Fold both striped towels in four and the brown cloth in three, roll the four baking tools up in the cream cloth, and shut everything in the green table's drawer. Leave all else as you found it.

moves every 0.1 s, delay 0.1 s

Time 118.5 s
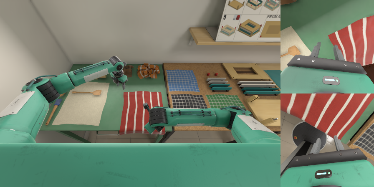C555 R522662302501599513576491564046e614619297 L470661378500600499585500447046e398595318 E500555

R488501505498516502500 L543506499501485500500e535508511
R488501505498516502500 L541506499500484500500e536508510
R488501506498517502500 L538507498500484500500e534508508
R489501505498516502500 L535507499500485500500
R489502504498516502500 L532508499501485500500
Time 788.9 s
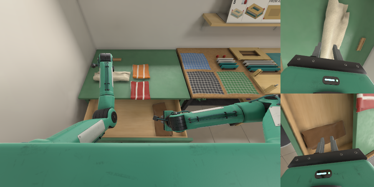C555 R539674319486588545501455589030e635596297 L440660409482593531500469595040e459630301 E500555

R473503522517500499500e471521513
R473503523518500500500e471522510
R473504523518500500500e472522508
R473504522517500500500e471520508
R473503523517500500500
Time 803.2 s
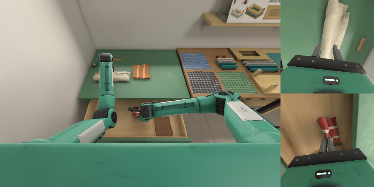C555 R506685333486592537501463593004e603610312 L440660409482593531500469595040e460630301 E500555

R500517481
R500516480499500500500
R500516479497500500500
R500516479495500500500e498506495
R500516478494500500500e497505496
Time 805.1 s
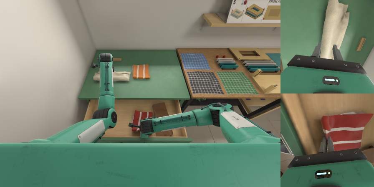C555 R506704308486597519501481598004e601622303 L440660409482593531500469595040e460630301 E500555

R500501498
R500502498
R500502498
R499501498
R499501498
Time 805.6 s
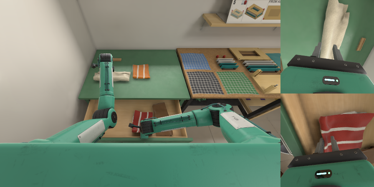C555 R506705308486597519501481598024e601622302 L440660409482593531500469595040e460630301 E500555

R500501498
hold
hold
hold
R500494498
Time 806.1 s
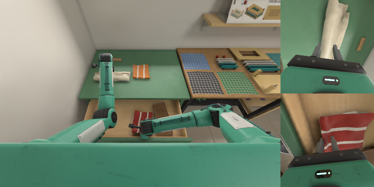C555 R506706308486597519501481598024e601623302 L440660409482593531500469595040e460630301 E500555

R501488497
R501481496
R501475497e504490508
R501468500501500500500
R500464503502500500500
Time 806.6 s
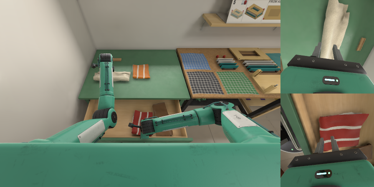C555 R506695307486597519501481598024e604619304 L440660409482593531500469595040e460630301 E500555

R499464508
R499466513502500499500
R499467518503500499500
R498468521e500481515
R497471524e499479516
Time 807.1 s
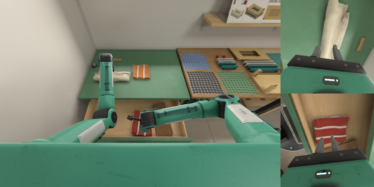C555 R506678313487596523501477597024e605613309 L440660409482593531500469595040e460630301 E500555

R497473526
R496476528499500499500
R494479529498501498500
R493481531498501498500
R492483531
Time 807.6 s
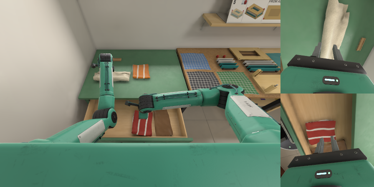C555 R503665329489597521501479598024e602601318 L440660409482593531500469595040e460630301 E500555

R492484533499501499500
R491487532498501499500
R492490530498501499500
R493494525499500499500
R495496518500500499500
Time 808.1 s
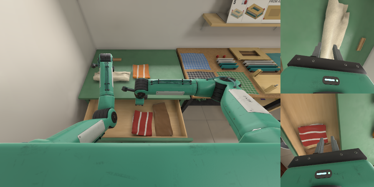C555 R500659345491598518502482598024e597597322 L440660409482593531500469595040e460630301 E500555

R497497512
R498498506
R499499502500500500500
hold
hold
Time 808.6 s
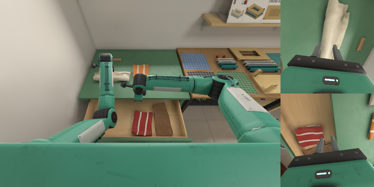C555 R498659350492598517501483598024e594596323 L440660409482593531500469595040e460630301 E500555

hold
B506499503
B515498508
B526497515
R500501502 B535496520
B543496524
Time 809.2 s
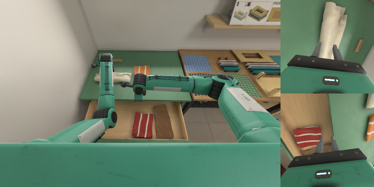C555 R498658351491598518501482598024e594596325 L440660410482593531500469595040e459630303 E500555

B548495526
B551495528
B552495529
B550495528
B545495526
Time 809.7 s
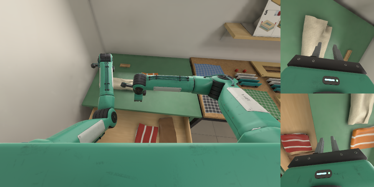C555 R498659350491598518502483598024e594596324 L440660409482593531500469595040e459630301 E500555

B537496521
B529497516
B518498511
B508499505
hold
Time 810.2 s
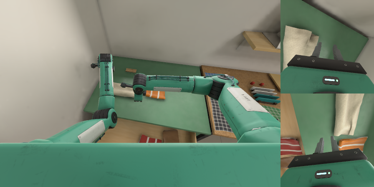C555 R498659349491598517501483598024e594595322 L440660408482594531500469595040e460630299 E500555

hold
hold
hold
R500501504499501500506 L499501498499501500494
R500501508 L498501494497502500500
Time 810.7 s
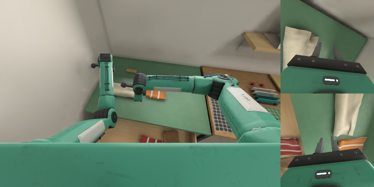C555 R498659350492598517502483598024e594596323 L440660409482594531500469595040e460630301 E500555

R499502513498502500500 L497502491496502500500
R499504517497503500500 L496502489495503500500
R499506522496504501500 L495504487493504500500
R499507526496505501500 L495505486492505499500
R500507528496505501500 L495506485491506499500
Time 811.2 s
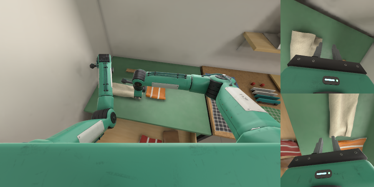C555 R498661358492599513506487599030e592596324 L438662404483596524505477597034e458630301 E500555

R500507527496505500500 L494505484491506500500
R499506527496505500500 L494505485492505500500
R499506527496505501500 L494505485492505500500
R499505524496504501500 L495504486492504500500
R500505520497504500500 L496503488493504500500
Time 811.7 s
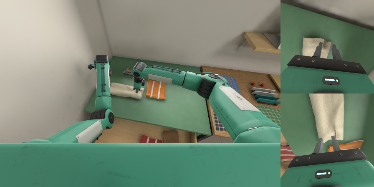C555 R498665373492600505515496599030e584597326 L435665397486598510515492599034e455631300 E500555

R500503514498503500500 L497502491495503500500
R500502510 L497502493497502500500
hold
R501499501
R501499499500501500500
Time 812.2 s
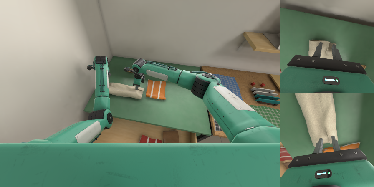C555 R497667380492600502519500598030e578597326 L434667393486599503520500598034e454632300 E500555

hold
R500499499
R500499499500500500488 L500499499499500500496
R500501499 L500501499
R500503499 L500503500499500499500
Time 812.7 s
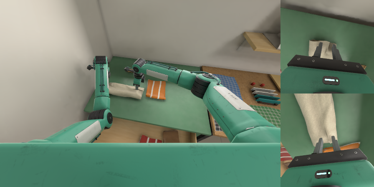C555 R498667380492600502520500598027e578597326 L434667393486599502520500598030e454631300 E500555

R500505499500499499500 L500505500499500499500
R500506499500499498500 L500507500498500499500
R500509499500500498500e491500501 L500510500497500498500
R500511500500500498500 L500511501497499498500
R500509500500500498500 L500510501497499499500
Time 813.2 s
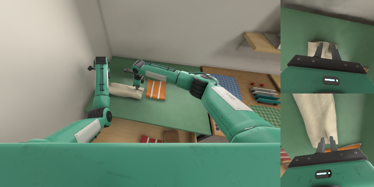C555 R497670380494600501520500598018e576597326 L434671394488599499520504598030e453630302 E500555

R500508499 L501509501498500499500
R500506499500500499500 L500506500499500499500
R500504499 L500504499499500499500
hold
hold
